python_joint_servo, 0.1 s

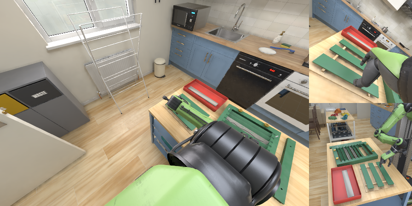R joints -10 41 119 -110 96, 342 -438 88, 0 -7 -100, 1 -100 7, 35, tips 15 12 124, 15 81 125, 6 43 74, -10 40 66. Torso joints 806. Base. Head -35 52. Camera 111 -44 704, 51 -35 -79, -57 -82 0
arm.servo_j([-0.182, 0.720, 2.071, -1.928, 1.679])
arm.gripper.move(0.035)
arm.move_thumb(0.015, 0.012, 0.124)
arm.move_index(0.015, 0.081, 0.125)
arm.move_middle(0.006, 0.043, 0.074)
arm.move_ring(-0.010, 0.040, 0.066)
torso.move(0.806)
base.move(0.000, 0.000, 0.000)
head.move(-0.609, 0.906)

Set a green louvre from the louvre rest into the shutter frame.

arm.servo_j([-0.191, 0.708, 2.038, -1.882, 1.675])
arm.move_middle(0.006, 0.044, 0.074)
head.move(-0.608, 0.906)
